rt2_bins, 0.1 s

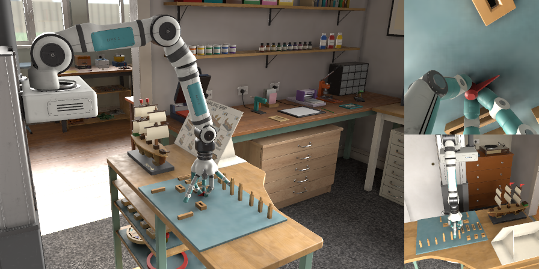R 569 -33 25, 0 0 -100, -17 99 0, 12, tips 0 -14 147, 113 -37 129, 8 11 147, -8 11 147, -113 -37 129. Base. Camera -27 -1207 703, 42 85 -31, 90 -44 2

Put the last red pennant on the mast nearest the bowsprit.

0 128 128 128 128 128 128 255 128 132 124 127 129 129 125 125 124 130 124 124 129 128 129 128 128 128
